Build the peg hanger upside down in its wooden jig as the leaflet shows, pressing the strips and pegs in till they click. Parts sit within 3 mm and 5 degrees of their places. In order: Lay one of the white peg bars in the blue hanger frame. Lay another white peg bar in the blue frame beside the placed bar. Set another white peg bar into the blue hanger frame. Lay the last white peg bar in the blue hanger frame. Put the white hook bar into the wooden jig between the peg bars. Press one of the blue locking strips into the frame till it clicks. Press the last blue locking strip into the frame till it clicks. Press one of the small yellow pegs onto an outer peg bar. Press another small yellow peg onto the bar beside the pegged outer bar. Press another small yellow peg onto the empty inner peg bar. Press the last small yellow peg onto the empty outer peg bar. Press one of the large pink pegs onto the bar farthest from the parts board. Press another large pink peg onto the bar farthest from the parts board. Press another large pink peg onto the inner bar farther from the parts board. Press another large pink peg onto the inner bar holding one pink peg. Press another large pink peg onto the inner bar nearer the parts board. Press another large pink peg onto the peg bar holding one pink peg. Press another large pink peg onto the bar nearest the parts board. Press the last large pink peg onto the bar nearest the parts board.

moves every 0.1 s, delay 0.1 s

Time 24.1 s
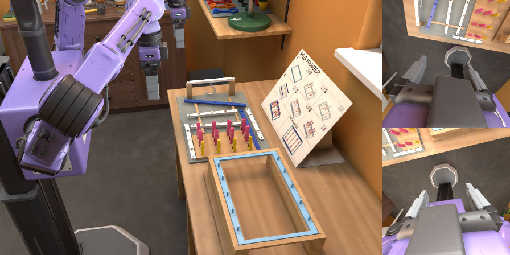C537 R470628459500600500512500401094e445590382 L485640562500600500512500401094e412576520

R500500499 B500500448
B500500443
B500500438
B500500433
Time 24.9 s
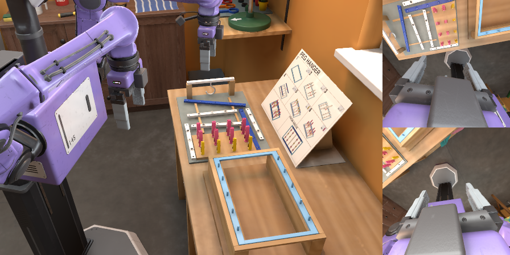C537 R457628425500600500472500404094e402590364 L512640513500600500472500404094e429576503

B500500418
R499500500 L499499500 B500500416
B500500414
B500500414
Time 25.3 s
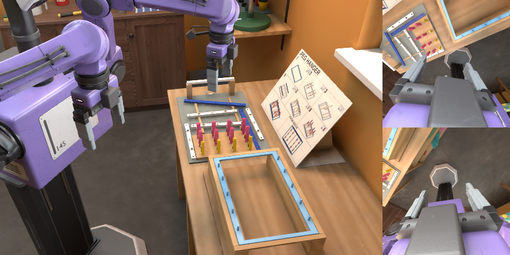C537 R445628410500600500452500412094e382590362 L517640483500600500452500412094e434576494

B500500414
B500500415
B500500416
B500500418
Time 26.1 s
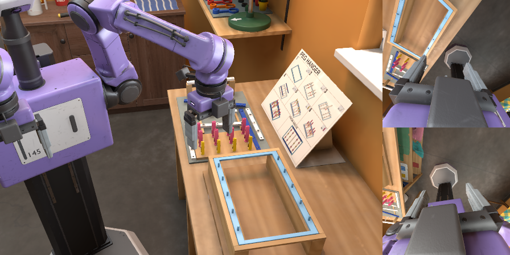C537 R407628387500600500416500446094e328590375 L506640417500600500416500446094e438576466

B500500435
B500500440
B500500445
L501500501 B500500450
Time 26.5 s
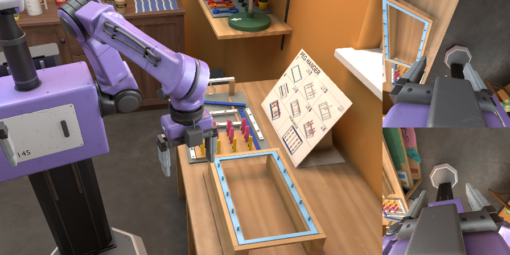C537 R391628383500600500407500463094e310590388 L493640395500600500407500463094e435576455

B500500456
B500500463
B500500469
R501499500 B500500475
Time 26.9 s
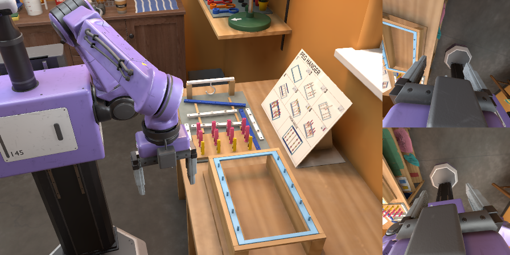C537 R379628383500600500403500475094e300590398 L483640381500600500403500475094e432576448

B500500482
R502500500 L501500501 B500500489
B501500496
B508500499
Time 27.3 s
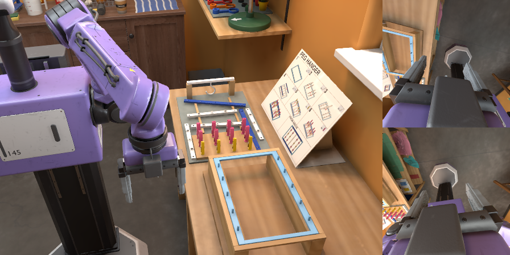C537 R375628383500600500402500479094e296590403 L478640377500600500402500479094e431576445

R501500500 B522500501
B538500501
B549500500
B555500500
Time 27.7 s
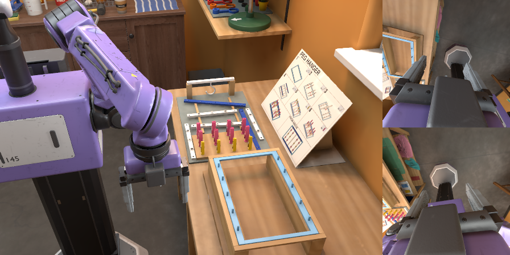C537 R378628370500600499402500479094e299590389 L481639364500600500402500479094e434576432

B555500500
B550500500
B540500500
B526500500
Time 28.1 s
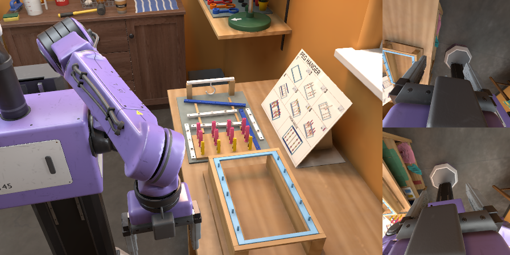C537 R383629349500600500402500479094e302590372 L486640343500600500402500479094e438576414

B510500501
B501500507
B499500517
B499500528
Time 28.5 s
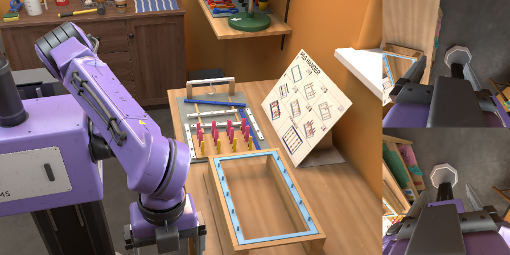C537 R384628345500600500402500478094e304590365 L487640340500600500402500478094e439576408

L502502499 B500500539
B500500549
B500500557
R501499502 L501499503 B500500564
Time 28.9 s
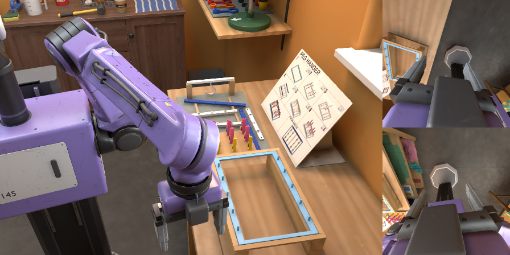C537 R396629345500600500406500466094e312590356 L499640353500600500406500466094e442576414

B500500570
B500500575
B500500578
B500500580
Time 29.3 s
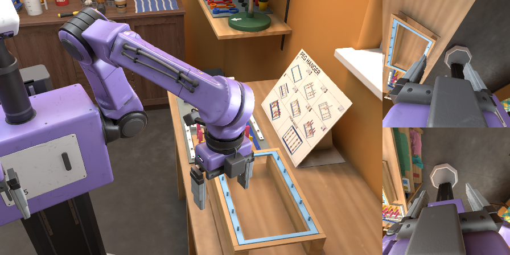C537 R415628349500600500415500447094e330590342 L514640379500600500415500447094e445576425

B500500580
B500500578
B500500574
B500500569
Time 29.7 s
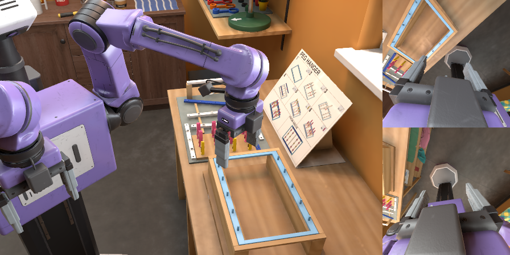C537 R437628359500600500432500427094e360590329 L524640414500600500432500427094e445576442

B500500563
B500500555
B500500546
B500500537
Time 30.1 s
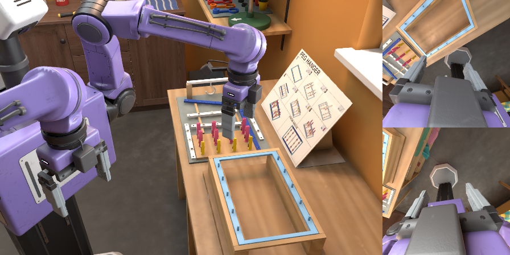C537 R448628367500600500444500417094e375590326 L526640435500600500444500417094e444576450

R499500499 B500500526
L500500498 B500500515
L500500497
R499500499
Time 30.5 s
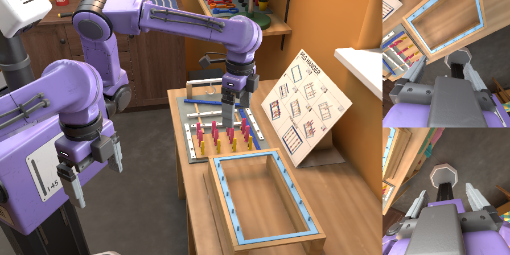C537 R452628371500600500450500413094e384590325 L526640444500600500450500413094e443576454

R499500499
hold
hold
L500503506500500500460
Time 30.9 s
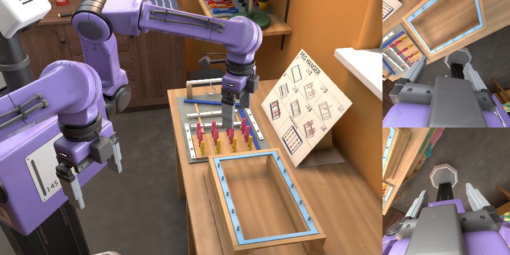C537 R452628371500600500450500413094e384590325 L525640443500600500450500413094e443576454

L499507513500500500460e499500499
L498515527500499500460e498500499
L497522540500498500476e499500501
L496530552500495500500e502499505
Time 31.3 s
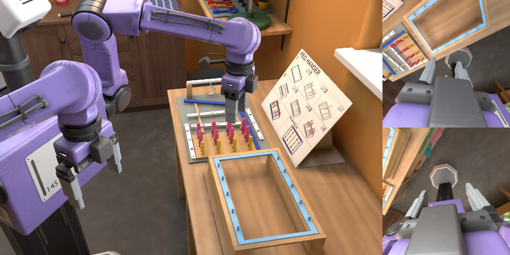C537 R452628371500600500450500413094e384590325 L525643448500600500450500413034e442576454

L496534560500493500500e505498509
L495536563500491500500e509497511
L495537565500490500500
L495537565501489500500
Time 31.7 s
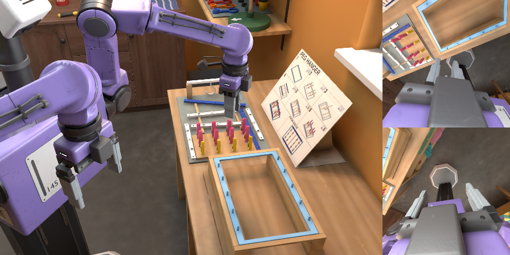C537 R452628371500600500450500413094e384590325 L525653466500600499457499410030e444575456

L495537566501489500500
L495538566501489500500e525501518
L495538566501489500500e531505510
L495538566501489499500e537510504
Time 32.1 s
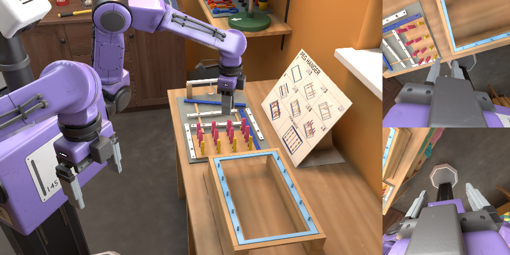C537 R452628371500600500450500413094e384590325 L524665487499600499468499405030e451575462

L495537566501489499500e540512508
L495537566501489499500
L495537567501489500500
L495538567501489500500
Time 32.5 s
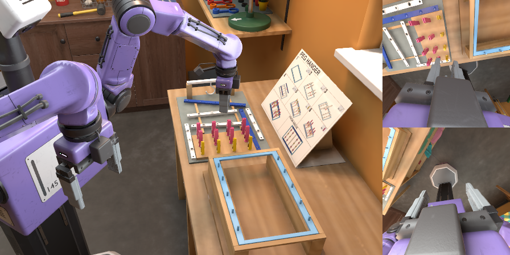C537 R452628371500600500450500413094e384590325 L523677507500600499479499402030e462578465

L495538567501489500500
L495538567501489499500
L495538566501489499500
L495541564501489500500e530527547
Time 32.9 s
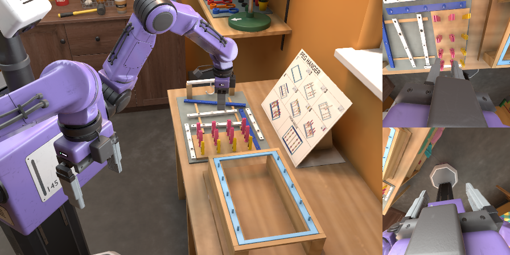C537 R452628371500600500450500413094e384590325 L522689528500600499491499400030e474582479

L496546559501489500500
L497552547501490500500
L498556535501491499500
L499554521501494499500
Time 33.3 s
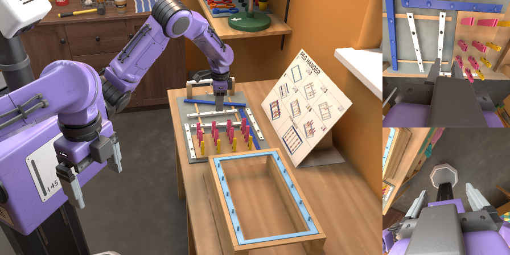C537 R452628371500600500450500413094e384590325 L521703546499600499502499400030e483591494

L499547512501496499500
L500535505
L500524502
L501514500
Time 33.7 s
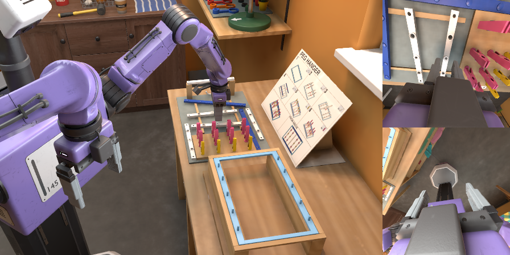C537 R452628371500600500450500413094e384590325 L520718550500600500506500400030e489600502

L500507500
hold
L500500500
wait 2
L500504500
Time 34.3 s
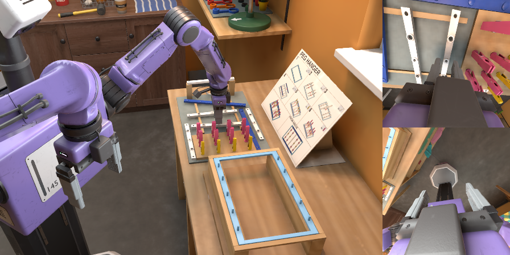C537 R452628371500600500450500413094e384590325 L520720550500600500507500400030e490602504

L499509499
L499515499500499500500
L499517499
L499516500
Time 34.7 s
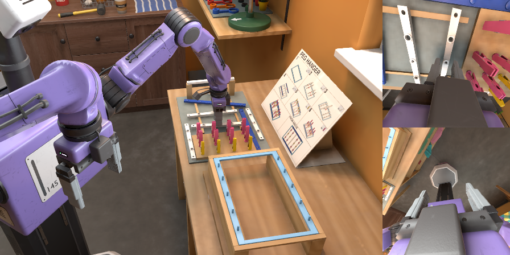C537 R452628371500600500450500413094e384590325 L520724549500600500507500400030e491604505

L499512500
L500507500
hold
hold
